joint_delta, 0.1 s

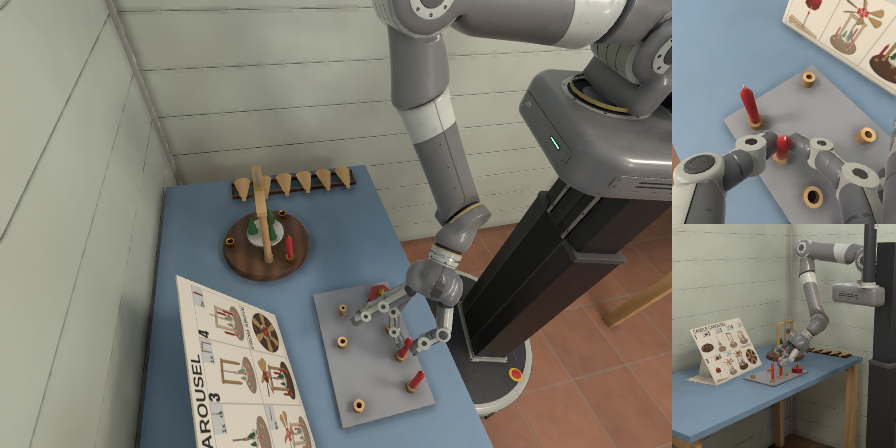R joints -7 77 15 132 -8 -68 71, 360 295 94, 31 64 -71, 90 -43 0, 7, tips 0 -17 175, 30 112 168, 0 13 178, -30 112 168. Torso joints 970. Base. Camera 548 573 774, -4 -65 -76, -100 -1 6

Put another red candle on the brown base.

R500500500500500500500493t500522490i500497502m500465480r500494504
